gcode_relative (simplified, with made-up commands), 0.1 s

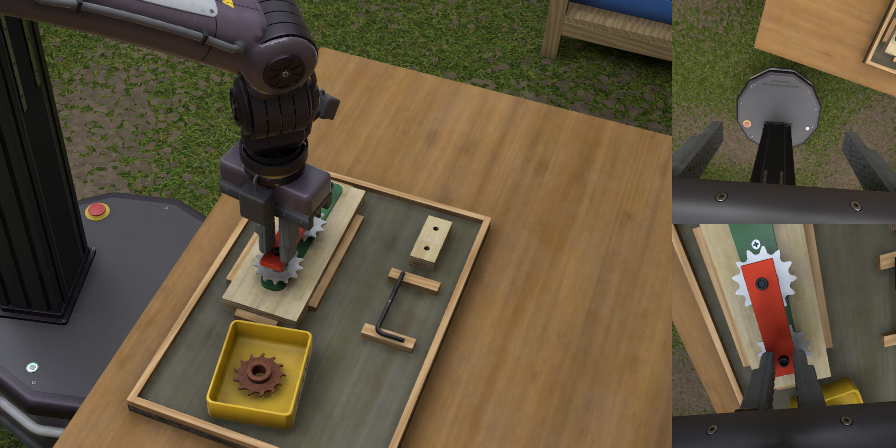R 400 -398 80, 0 0 -100, 93 -38 0, 17. L 308 -9 314, 0 0 -100, 0 -100 0, 110. Camera 566 -1182 956, -9 68 -72, 99 14 1

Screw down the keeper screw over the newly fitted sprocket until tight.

T1 G91 G1 X0.0 Y0.0 Z0.0 A0.0 B0.0 C3.5 S0.0
